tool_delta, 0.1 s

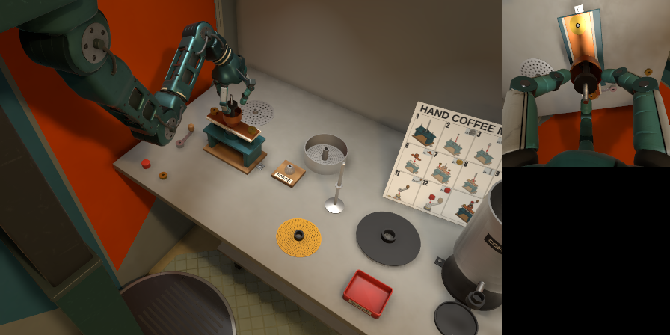R -75 804 964, 0 100 0, -98 0 -22, 49, tips 0 -34 153, 28 16 153, -28 16 153. Base. Camera 1774, -2 75 66, 100 2 0

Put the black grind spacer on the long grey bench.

R499500502500500500499t500500499i500500500m500501500 B500500500
